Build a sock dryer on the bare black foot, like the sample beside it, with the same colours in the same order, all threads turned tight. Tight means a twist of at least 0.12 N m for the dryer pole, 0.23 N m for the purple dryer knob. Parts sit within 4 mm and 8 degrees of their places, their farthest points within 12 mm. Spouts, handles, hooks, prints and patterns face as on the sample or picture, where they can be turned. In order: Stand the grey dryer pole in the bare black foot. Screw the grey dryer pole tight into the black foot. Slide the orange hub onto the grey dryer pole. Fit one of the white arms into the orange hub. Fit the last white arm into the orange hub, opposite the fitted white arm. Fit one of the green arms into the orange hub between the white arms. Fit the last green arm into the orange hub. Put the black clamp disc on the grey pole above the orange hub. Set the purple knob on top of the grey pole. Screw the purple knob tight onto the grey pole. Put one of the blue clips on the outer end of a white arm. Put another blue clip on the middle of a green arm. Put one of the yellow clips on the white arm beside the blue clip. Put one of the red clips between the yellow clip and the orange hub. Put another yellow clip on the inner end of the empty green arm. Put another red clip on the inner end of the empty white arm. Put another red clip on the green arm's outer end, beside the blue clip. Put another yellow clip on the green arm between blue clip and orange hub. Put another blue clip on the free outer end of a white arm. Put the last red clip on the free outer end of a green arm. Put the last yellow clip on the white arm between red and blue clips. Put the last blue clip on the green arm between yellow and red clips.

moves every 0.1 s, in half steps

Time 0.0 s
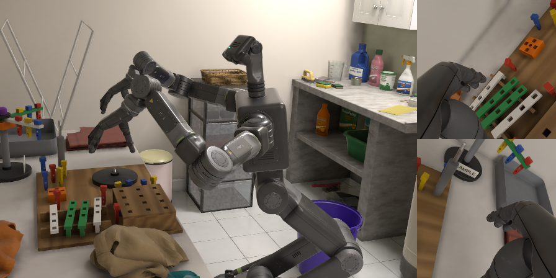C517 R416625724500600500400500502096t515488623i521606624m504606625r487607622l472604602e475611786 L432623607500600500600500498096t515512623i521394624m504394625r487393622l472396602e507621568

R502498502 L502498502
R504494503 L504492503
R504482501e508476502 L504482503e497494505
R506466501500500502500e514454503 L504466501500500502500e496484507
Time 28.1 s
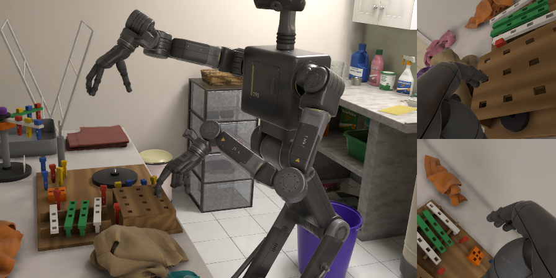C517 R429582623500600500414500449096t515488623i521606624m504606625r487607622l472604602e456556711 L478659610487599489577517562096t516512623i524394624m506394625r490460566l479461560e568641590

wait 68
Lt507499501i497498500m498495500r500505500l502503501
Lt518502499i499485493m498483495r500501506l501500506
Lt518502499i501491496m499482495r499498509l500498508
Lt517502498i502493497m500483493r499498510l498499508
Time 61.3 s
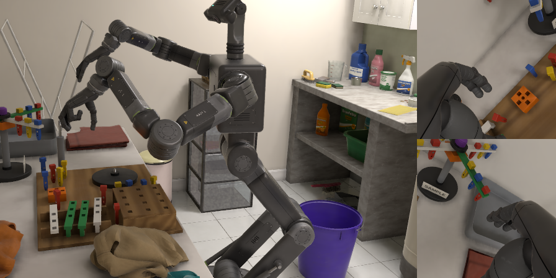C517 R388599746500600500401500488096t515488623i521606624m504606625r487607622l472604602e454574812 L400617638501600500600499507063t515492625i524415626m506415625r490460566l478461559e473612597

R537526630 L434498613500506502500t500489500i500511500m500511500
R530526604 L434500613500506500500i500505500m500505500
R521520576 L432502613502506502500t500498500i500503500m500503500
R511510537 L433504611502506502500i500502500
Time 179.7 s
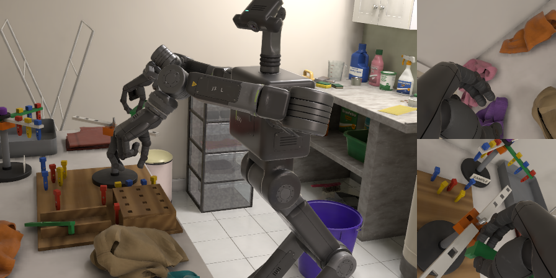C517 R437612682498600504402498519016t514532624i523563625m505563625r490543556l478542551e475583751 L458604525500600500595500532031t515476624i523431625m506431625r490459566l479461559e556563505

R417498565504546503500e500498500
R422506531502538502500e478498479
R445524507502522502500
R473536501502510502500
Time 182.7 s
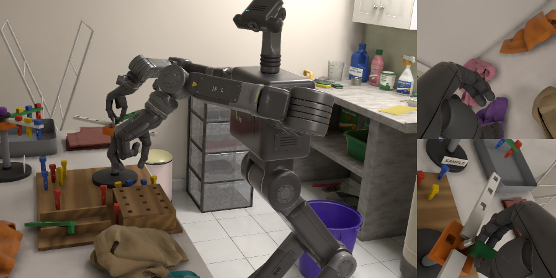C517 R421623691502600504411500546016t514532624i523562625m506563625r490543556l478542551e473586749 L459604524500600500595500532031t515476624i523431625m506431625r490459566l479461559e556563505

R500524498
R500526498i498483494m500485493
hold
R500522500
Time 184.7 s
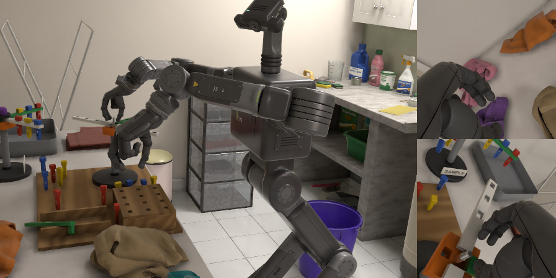C517 R417624692495600502410495544025t514529623i524569625m506569625r490540564l479539559e476587751 L459604524500600500595500532031t515476624i523431625m506431625r490459566l479461559e556563505

Rt503495502r500500502
Rt503493502r500500502
Rt503492503
Rt504491503
R498514502t504486503i500504500m500503500
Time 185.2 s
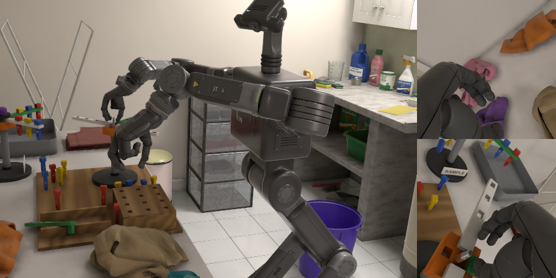C517 R417624692496600501410495544026t514528623i524569625m506569625r490540566l479539560e476587752 L459604524500600500595500532031t515476624i523431625m506431625r490459566l479461559e556563505

R500492502t504485503e498492500
R502466498502502500500t504485502e492484490
R508438491504508503500t502490501e483478484
R518438479504516503500t498503499
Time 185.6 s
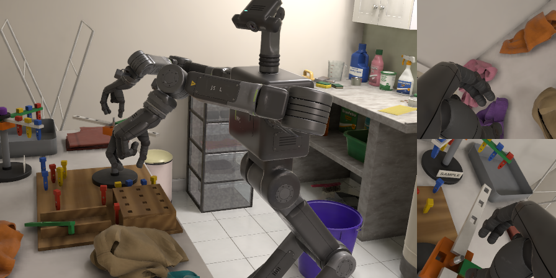C517 R417616692496600503412495547044t518513626i524573625m506572625r490540566l479539560e474584750 L458604525500600500595500532031t515476624i523431625m506431625r490459566l479461559e556563505

R529466467505526503500t497507499
R534492452505528503500e452468445
R535506438506526501500t499504499e454436436 Le502496500
R534508431506524501500e458412426
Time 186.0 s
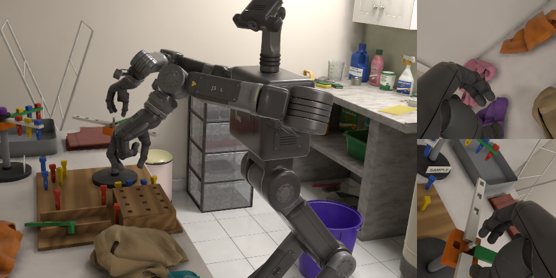C517 R423614683495600507421492561037t515520625i524573625m506572625r490540566l479539560e465577740 L458604524500600500595500532031t515476624i523431625m506431625r490459566l479461559e556563505

R532512421504518501500e460416414
R530518400502504498500e463416401
R524526380499486496500e469420390
R513528374493468493500e482434398
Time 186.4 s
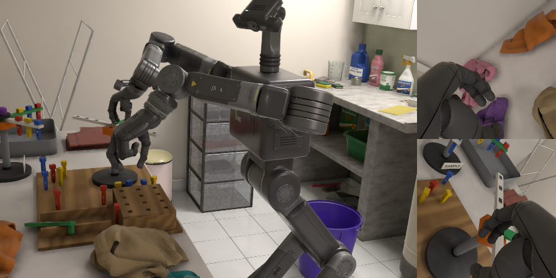C517 R429619660496600509421492561036t515521624i524573625m506572625r490540566l479539560e458560720 L458604524500600500595500532031t515476624i523431625m506431625r490459566l479461559e556562506

R505530374489454492500e484470419
R497532375487442491500e482502439
R491536376485432493500e477532461
R485536374481426494500
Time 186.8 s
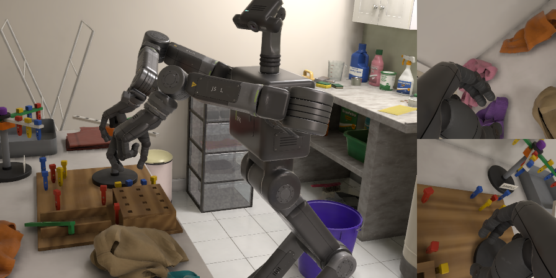C517 R428626634500600500403500525036t515521624i524573625m506572625r490540566l479539560e454558706 L458604524500600500595500532031t515476624i523431625m506431625r490459566l479461559e556563506

R480538380478424496500
R473544380478422500500
R466550387477420503500
R459556392474418505500e483566482
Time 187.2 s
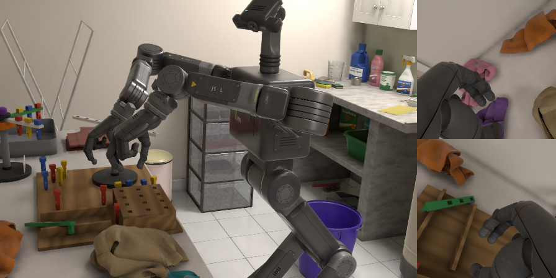C517 R423634612505599489402502478036t515521624i524573625m506572625r490540566l479539560e450569701 L458604524500600500595500532031t515476624i523431625m506431625r490459566l479461559e556563506

R452556405474422509500e487566481
R452552423476432509500e490562478
R455550440478440510500e493558474
R457548450480448510500
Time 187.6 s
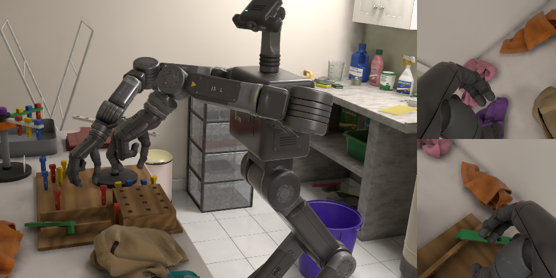C517 R414647592509597476428490431036t515521624i524573625m506572625r490540566l479539560e448580695 L458604524500600500595500532031t515476624i523431625m506431625r490459566l479461559e556562505

R459540463481458513500
R461534472483464511500
R460534476485466511500e508606473
R464536476488468510500e517614465
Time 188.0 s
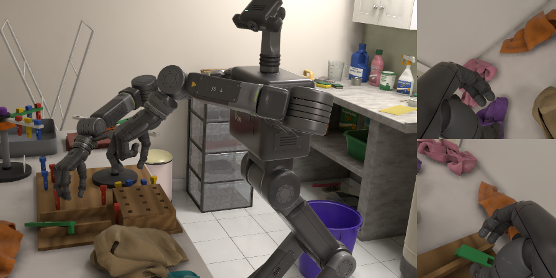C517 R407653585510595470446480418036t515521624i524573625m506572625r490540566l479539560e448595689 L458604524500600500595500532031t515476624i523431625m506431625r490459566l479461559e556562505

R473542480490476508500e521600457
R485540485493484507500e520566461
R495526493495492503500
R500508500
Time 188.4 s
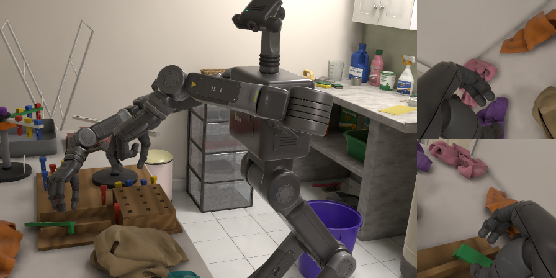C517 R403661581511594466458474413036t515521624i524573625m506572625r490540566l479539560e451610682 L458604524500600500595500532031t515476624i523431625m506431625r490459566l479461559e556563505

hold
hold
hold
hold
hold
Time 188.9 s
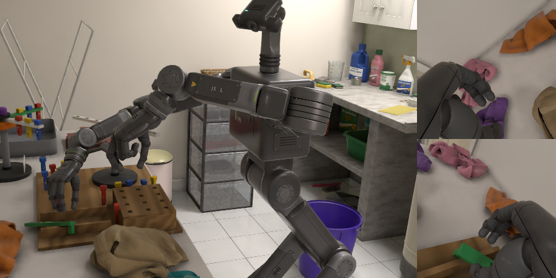C517 R403661582510593466458473413036t515521624i524573625m506572625r490540566l479539560e451610682 L458604524500600500595500532031t515476624i523431625m506431625r490459566l479461559e556563505

Re495482497
Re491468496
R500496502e489460494
Re491464492
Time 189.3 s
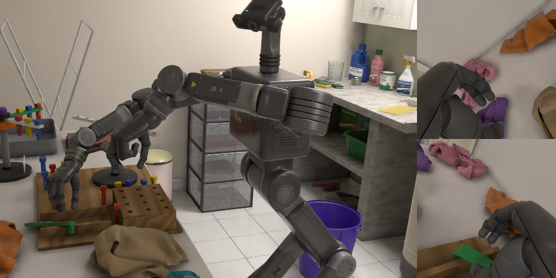C517 R403661581510594466458473413036t515521624i524573625m506572625r490540566l479539560e450605681 L458604524500600500595500532031t515476624i523431625m506431625r490459566l479461559e556563505

Re494466491
Re496468491
Re496468489
Re497472487
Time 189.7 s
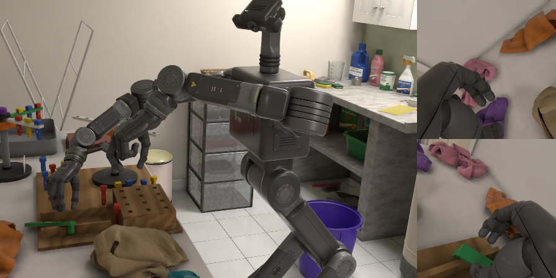C517 R403661581510594466458473413036t515521624i524573625m506572625r490540566l479539560e449599680 L458604524500600500595500532031t515476624i523431625m506431625r490459566l479461559e556563505

Re498474487
Re499476485
hold
hold
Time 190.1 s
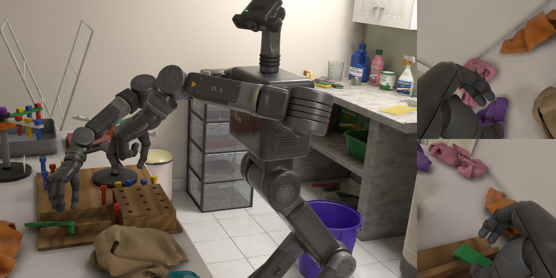C517 R403661581510594466458473413036t515521624i524573625m506572625r490540566l479539560e448594678 L458604524500600500595500532031t515476624i523431625m506431625r490459566l479461559e556563506

hold
R507516493500498500500
R512532482498498498500
R513544478498498498500e514554472
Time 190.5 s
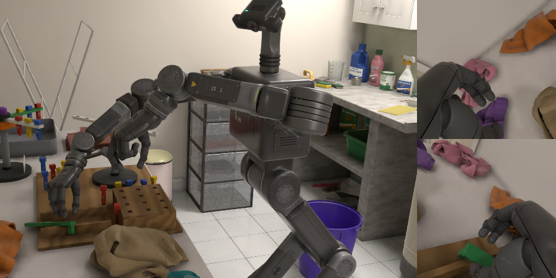C517 R404665580511593466459473413036t515521624i524573625m506572625r490540566l479539560e449597676 L458604524500600500595500532031t515476624i523431625m506431625r490459566l479461559e556563505

R508540481e515550477
R506526493e509532486
Re503514495
hold
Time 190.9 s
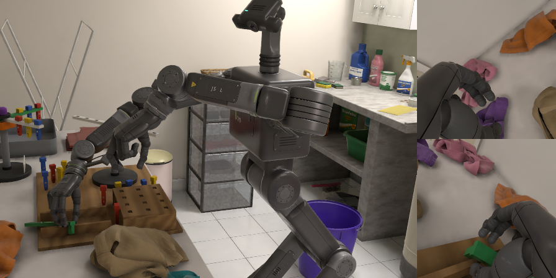C517 R405670577512593466459473413036t515521624i524573625m506572625r490540566l479539560e451604673 L458604524500600500595500532031t515476624i523431625m506431625r490459566l479461559e556562506

hold
R502498502
Rt500504500i500495500m500496500
hold
Rt500504500i499495500m500496500
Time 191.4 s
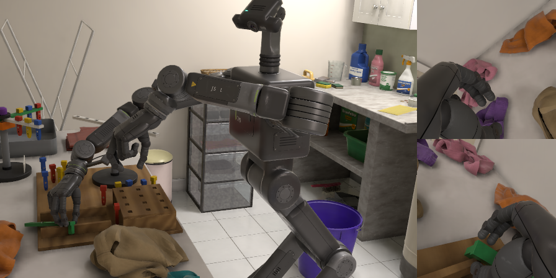C517 R405670577512593466459473413030t515524624i524569625m506569625r490540566l479539560e451604673 L458604524500600500595500532031t515476624i523431625m506431625r490459566l479461559e556563506

Rt500504500i499495500m500496500
Ri500495500m500496500
Rt500504500i500495500m500496500
Rt500504500i500499500m500496500
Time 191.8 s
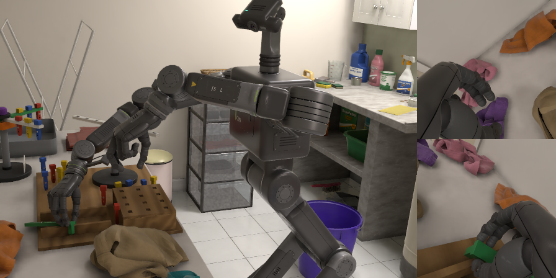C517 R405670577512593466459473413022t515527624i524564626m506565625r490540566l479539560e451604673 L458604524500600500595500532031t515476624i523431625m506431625r490459566l479461559e556563506

Rt500499500m500495500
Rt500504499i500497499m500499499
Rt502515495i499491497m500494497r500500498l500501498
Rt502523492i498488496m500491495r500500497l501500497
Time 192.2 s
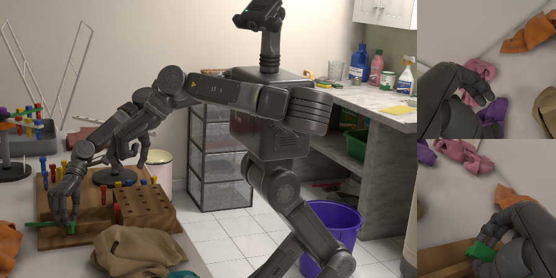C517 R405670577512593466459473413019t514528624i524562625m506563625r490540565l479539559e451604673 L458604524500600500595500532031t515476624i523431625m506431625r490459566l479461559e556563506

Rt503522493r500500497l501500497
R502484502t504523492i498489496m499491496r500500497l501500497
R502460502t504521493i499490497m499492497r500500497e492480511
R503434507500498502500r500500497l500500498e489466526
